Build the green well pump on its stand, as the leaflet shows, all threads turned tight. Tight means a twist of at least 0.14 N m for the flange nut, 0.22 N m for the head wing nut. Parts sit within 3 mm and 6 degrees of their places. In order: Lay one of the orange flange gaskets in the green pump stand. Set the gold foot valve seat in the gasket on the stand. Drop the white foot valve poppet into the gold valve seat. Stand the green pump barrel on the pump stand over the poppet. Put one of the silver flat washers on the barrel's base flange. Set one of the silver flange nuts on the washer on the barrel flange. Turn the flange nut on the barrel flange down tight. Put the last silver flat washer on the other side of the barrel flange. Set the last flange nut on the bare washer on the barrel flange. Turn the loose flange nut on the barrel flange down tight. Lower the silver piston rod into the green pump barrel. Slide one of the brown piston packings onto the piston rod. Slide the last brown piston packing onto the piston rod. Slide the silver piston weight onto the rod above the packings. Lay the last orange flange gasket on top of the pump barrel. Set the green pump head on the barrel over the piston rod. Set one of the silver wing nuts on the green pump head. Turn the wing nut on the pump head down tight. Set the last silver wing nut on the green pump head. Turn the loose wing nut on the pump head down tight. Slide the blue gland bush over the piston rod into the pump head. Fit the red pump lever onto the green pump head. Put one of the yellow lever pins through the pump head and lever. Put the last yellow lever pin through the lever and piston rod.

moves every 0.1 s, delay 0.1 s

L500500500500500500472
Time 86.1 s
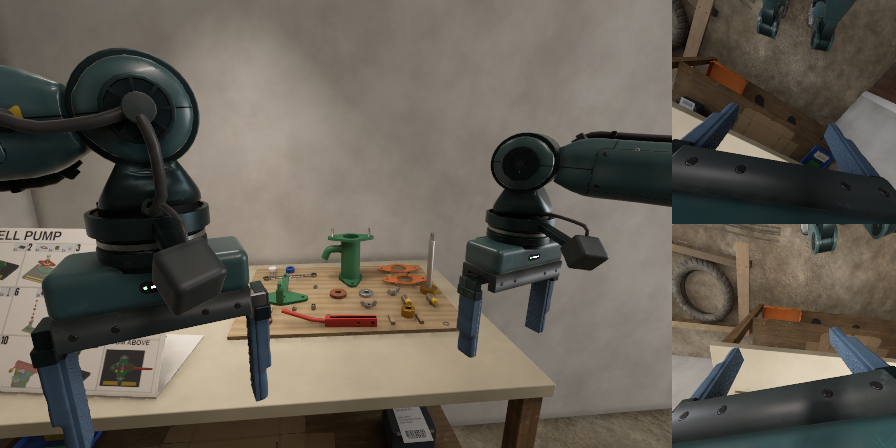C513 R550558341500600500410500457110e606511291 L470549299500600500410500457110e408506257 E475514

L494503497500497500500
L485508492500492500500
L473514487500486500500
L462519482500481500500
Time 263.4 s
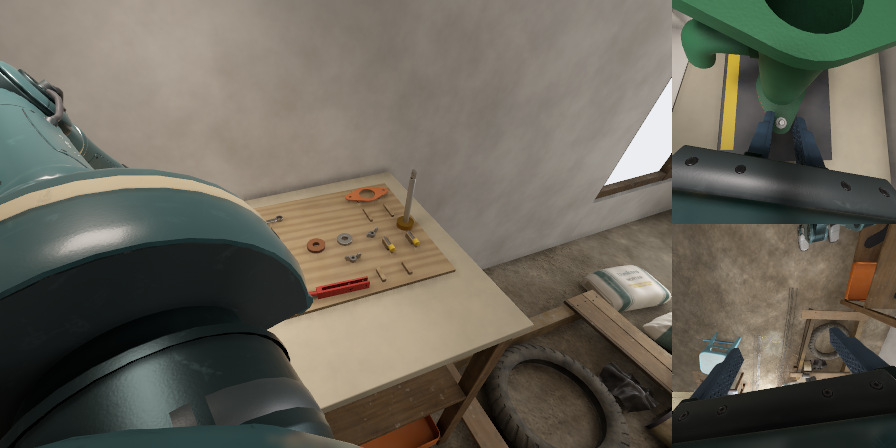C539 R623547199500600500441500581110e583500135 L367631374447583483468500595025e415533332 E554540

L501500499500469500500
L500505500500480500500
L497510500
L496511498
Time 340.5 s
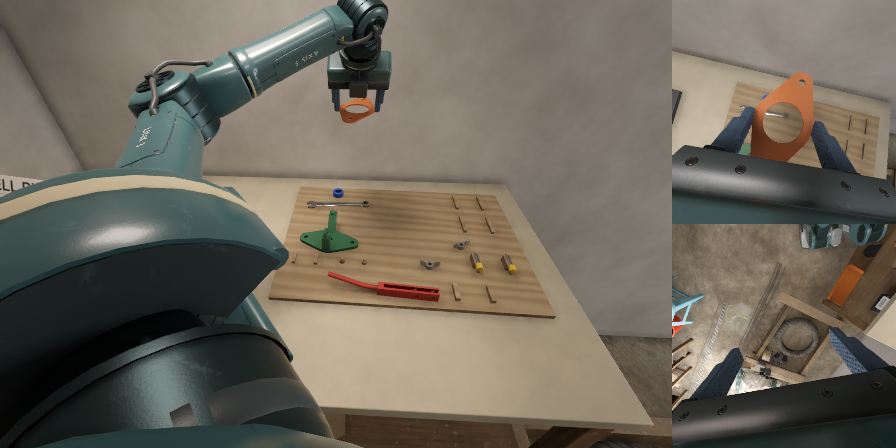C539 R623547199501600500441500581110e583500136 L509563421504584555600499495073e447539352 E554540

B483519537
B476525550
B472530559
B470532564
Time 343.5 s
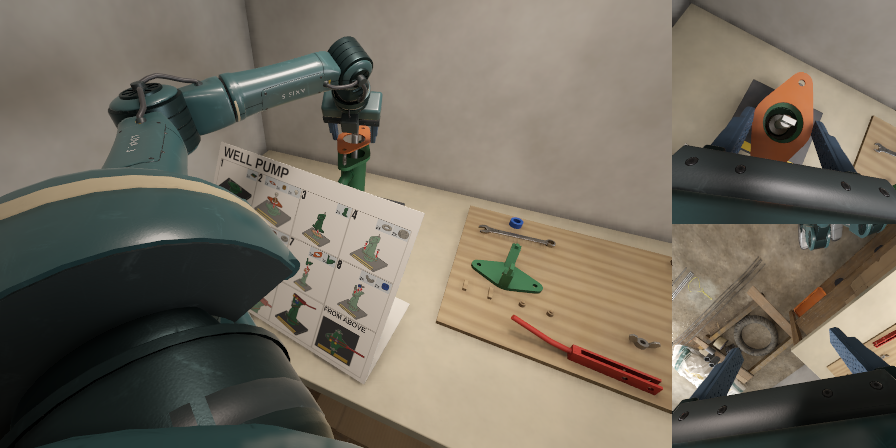C539 R622547199500600500441500581110e583500136 L509579421510583554599499484073e441541349 E554540

L501504500
L500505500
L500504500
L500503500
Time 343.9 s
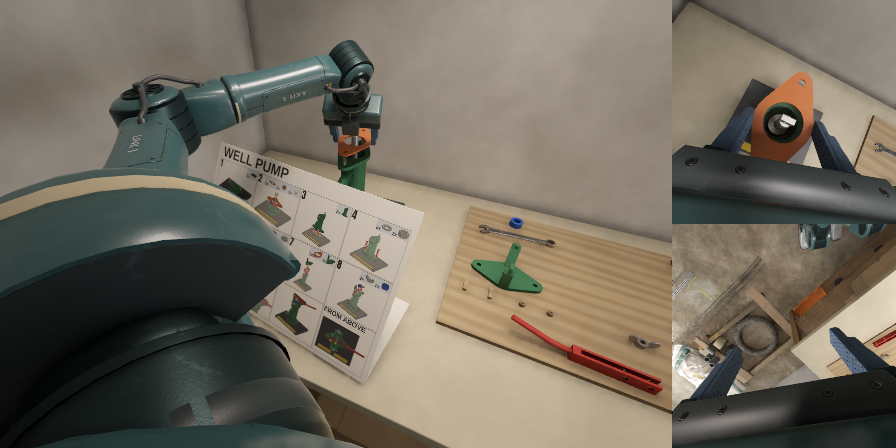C539 R622547199500600500441500581110e583500136 L509581421510583554599499484073e441542349 E554540

L500503500
L500504500
L500505500
L500506500
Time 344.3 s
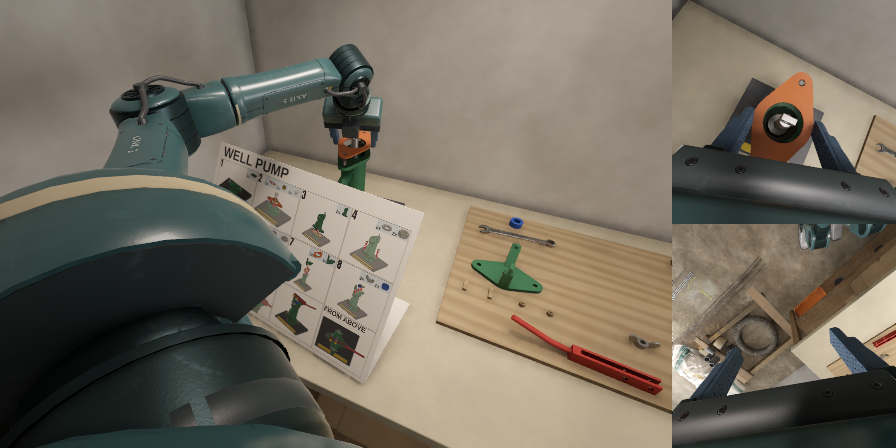C539 R622547199500600500441500581110e583500136 L509583421510583554599499484073e441542349 E554540

L500506500
L500506500
L499506500
L499506500
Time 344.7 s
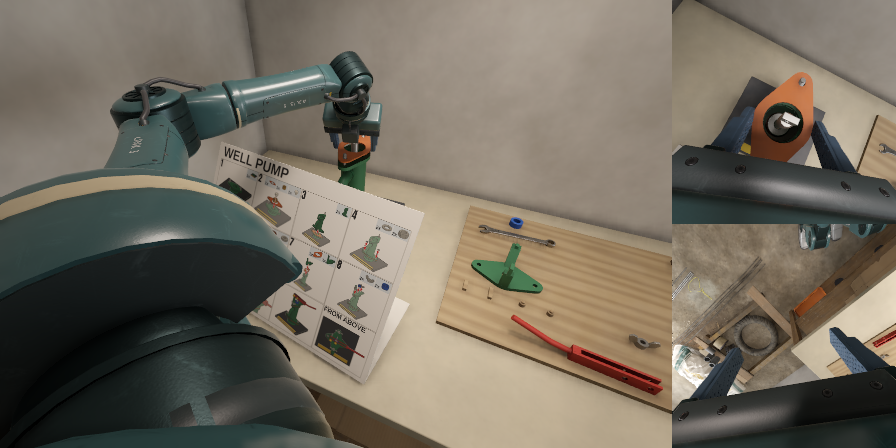C539 R622547199500600500441500581110e583500136 L509585421510583554599499484073e441542349 E554540

L500506500
L500506500
L500506500
L500505500
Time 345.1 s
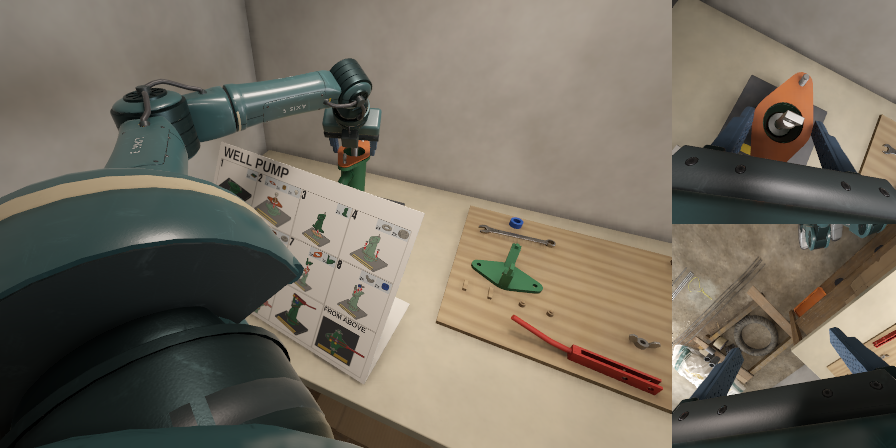C539 R622547199500600500441500581110e583500136 L509587421510583555599499484073e441543349 E554540

hold
L500500500
hold
hold
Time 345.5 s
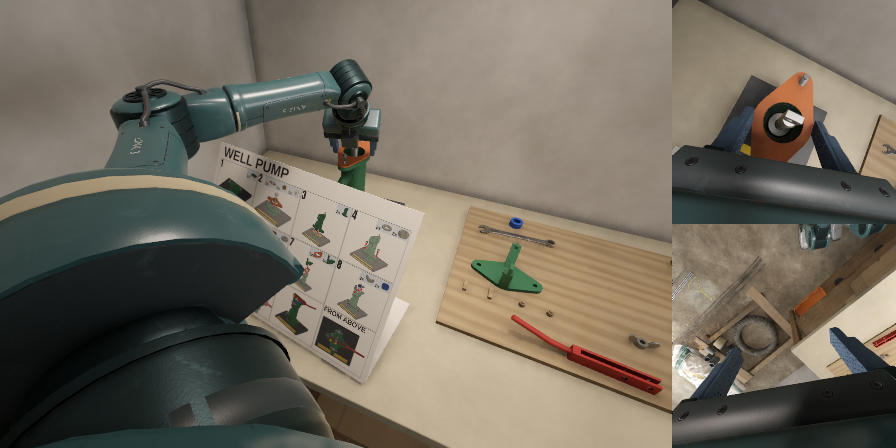C539 R622547199500600500441500581110e583500135 L509587421510583554599499484073e441543349 E554540

hold
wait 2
L501501500500500500511
hold
hold
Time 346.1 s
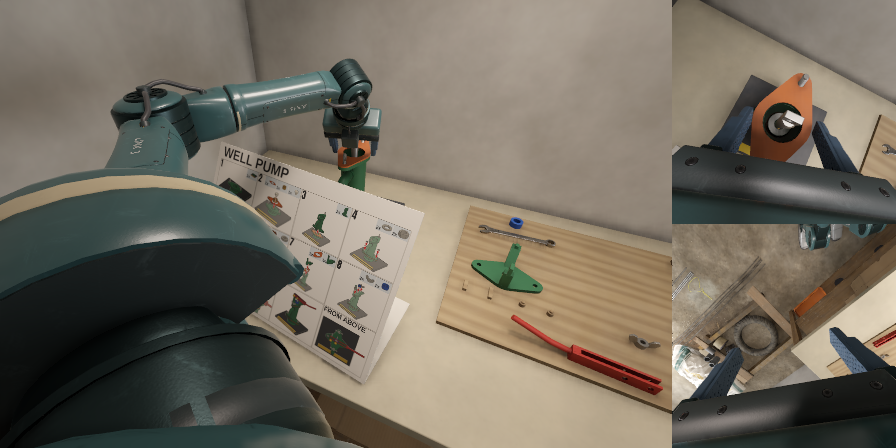C539 R622547199500600500441500581110e583500136 L509587421510583554599499484084e441543349 E554540

hold
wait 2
L500490500
L500480500500500499500
L500469500
